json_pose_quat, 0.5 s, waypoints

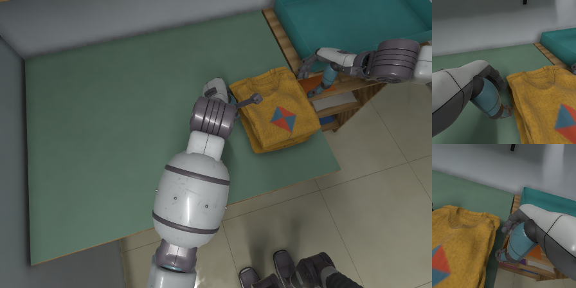R 607 -211 56, 2 32 -95, 99 -12 -2, 53, tips 22 21 153, 30 94 155, 6 94 155. L 612 50 54, 1 -43 -90, -100 -9 3, 53, tips 22 -21 153, 29 -94 154, 6 -95 154. Base. Camera 259 241 721, 35 -15 -93, -34 -94 2
{"right": {"position": [0.607, -0.211, 0.056], "rotation": [0.113, -0.741, -0.652, -0.115], "gripper": 0.053, "thumb": [0.022, 0.021, 0.153], "index": [0.030, 0.094, 0.155], "middle": [0.006, 0.094, 0.155]}, "left": {"position": [0.612, 0.050, 0.054], "rotation": [0.159, 0.723, -0.655, 0.151], "gripper": 0.053, "thumb": [0.022, -0.021, 0.153], "index": [0.029, -0.094, 0.154], "middle": [0.006, -0.095, 0.154]}, "base": [0.000, 0.000, 0.000]}

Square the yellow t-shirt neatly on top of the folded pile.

{"right": {"position": [0.624, -0.208, 0.056], "rotation": [0.076, -0.745, -0.657, -0.083], "thumb": [0.022, 0.022, 0.153], "index": [0.029, 0.094, 0.155]}, "left": {"position": [0.630, 0.049, 0.053], "rotation": [0.158, 0.723, -0.655, 0.151], "thumb": [0.021, -0.021, 0.153]}}
